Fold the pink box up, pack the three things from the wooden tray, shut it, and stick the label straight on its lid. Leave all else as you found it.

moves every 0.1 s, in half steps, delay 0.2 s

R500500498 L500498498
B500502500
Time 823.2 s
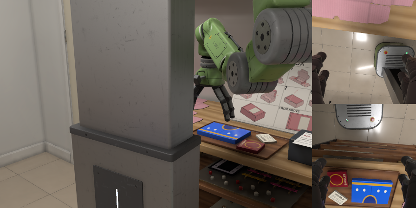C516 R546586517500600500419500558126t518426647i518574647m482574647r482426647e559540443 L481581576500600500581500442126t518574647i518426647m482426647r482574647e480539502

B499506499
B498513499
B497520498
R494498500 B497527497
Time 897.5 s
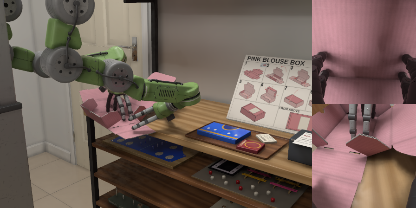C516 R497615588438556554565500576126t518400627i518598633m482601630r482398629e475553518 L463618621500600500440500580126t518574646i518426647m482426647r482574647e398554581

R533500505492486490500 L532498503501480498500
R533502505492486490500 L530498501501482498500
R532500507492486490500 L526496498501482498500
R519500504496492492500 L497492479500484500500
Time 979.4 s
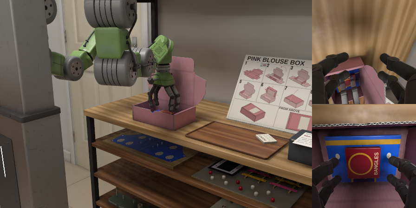C516 R512603605501600500424500565087t518448647i518551647m482551647r482448647e489545531 L476579645537592511562466571054t519535646i518465647m482465647r482535647e418559580

hold
hold
R543494464500496500500t500506500i500495500m500495500r500505500
R585490427500492500500i500489500m500489500r500510500
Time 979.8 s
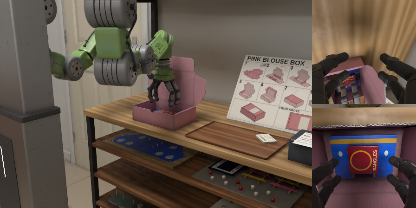C516 R512601605501600500424500565087t518448647i518551647m482551647r482448647e489544531 L476579645537592511562466571054t519535646i518465647m482465647r482535647e418559580

R609488407500490500500t500507500r500510500
R610488405500490500500t500507500i500495500m500495500r500504500
R608488409500490500500t500497500
R606490410498490499500t500500499i500493499m500493499r500507499
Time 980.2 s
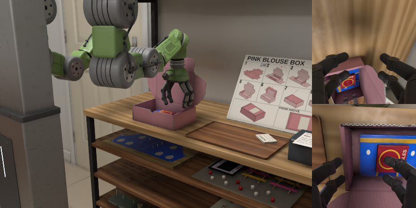C516 R531599589500600501420500560069t518457647i518542647m482541647r482458647e494546521 L476579645537592511562466571054t519535646i518465647m482465647r482535647e418559580

R607488413498490499500t500502500i500499500m500499500r500502500
R608490411498488499500t500504500i500496500m500496500r500504500
R609494414498482499500t500503500i500502500m500502500r500499500
R611502418498472499500m500502500r500499500
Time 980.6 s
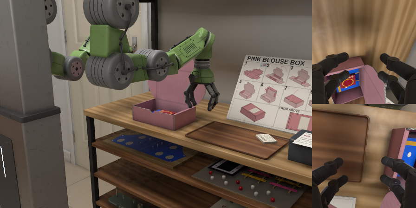C516 R554597571500600500415500553064t518458647i518539647m482538647r482461647e502546515 L476579645537592511561466571054t519535646i518465647m482465647r482535647e418559580

R614512425499460497500
R617522430499452497500
R618526432501446498500
R620526434501444498500
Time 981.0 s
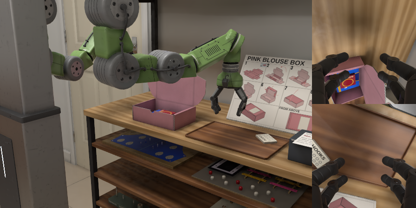C516 R577599555500600500404500529064t518459646i518540646m482540646r482460647e514548512 L476579645537592511561466571054t519535646i518465647m482465647r482535647e418559580

R613524436499446497500
R600520445499452497500
R562512465499470497500
hold
